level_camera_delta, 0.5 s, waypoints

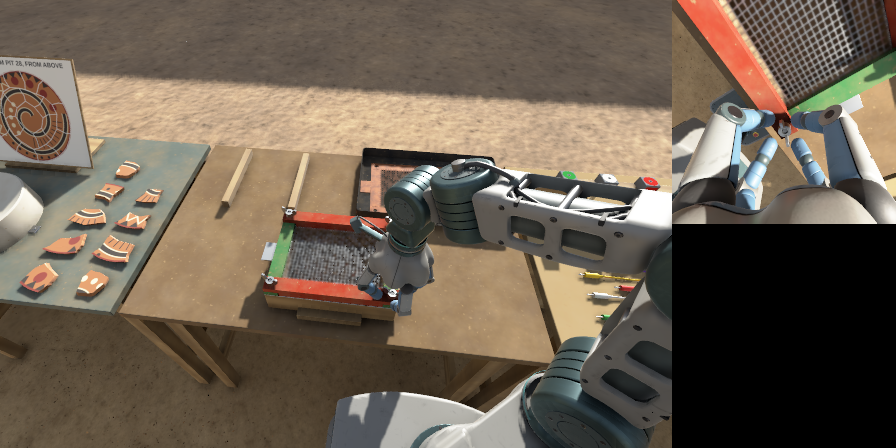R 112 581 316, 0 100 0, 99 0 12, 38, tips 0 -30 157, 26 0 157, 0 28 157, -27 0 157. Base. Head 9 50. Camera 689, 0 77 64, 100 0 0

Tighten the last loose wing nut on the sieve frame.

R520445498500500500571t500460500i543500500m500542500r457500500
